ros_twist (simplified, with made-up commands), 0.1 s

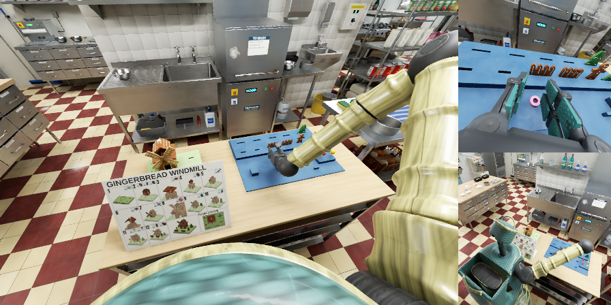R 737 -351 914, 86 -13 -50, -16 -99 -2, 36. Base. Head -8 45. Camera 131 -13 1565, 70 -9 -71, -14 -99 0

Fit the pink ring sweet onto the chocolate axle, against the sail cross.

twist: {linear: {x: 0.003, y: -0.040, z: -0.016}, angular: {x: -0.06, y: -0.07, z: 0.06}}
gripper: {position: 0.036}
cmd_vel: {linear: {x: 0.000, y: 0.000}, angular: {z: 0.00}}
head: {pan: 0.00, tilt: 0.00}
